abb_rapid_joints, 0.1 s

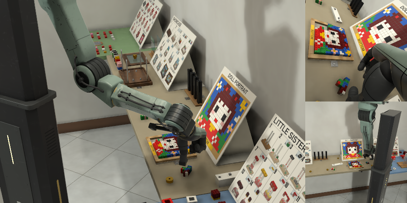R joints 91 17 66 38 -90 -100, 199 -453 62, 3 1 -100, 99 12 3, 29, tips 22 23 128, 22 90 130, 8 53 89, -13 48 79. Torso joints 810. Base. Camera -1015 -1132 940, 75 51 -43, 54 -84 -5
MoveAbsJ [90.8,17.0,66.1,38.1,-89.6,-100.4], vmax, fine, tool0;
g_MoveTo 29.3;
Set_thumb [21.9,22.8,128.2];
Set_index [21.8,89.6,130.1];
Set_middle [7.9,52.7,89.5];
Set_ring [-13.3,48.4,79.4];
Set_torso [809.7];
Set_base [0.0,0.0,0.0];

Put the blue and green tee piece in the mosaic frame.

MoveAbsJ [91.0,17.6,61.9,37.7,-86.6,-102.7], vmax, fine, tool0;
g_MoveTo 29.8;
Set_thumb [21.7,22.7,128.8];
Set_index [22.3,90.1,130.0];
Set_middle [7.9,52.7,89.6];
Set_ring [-13.3,48.6,79.1];
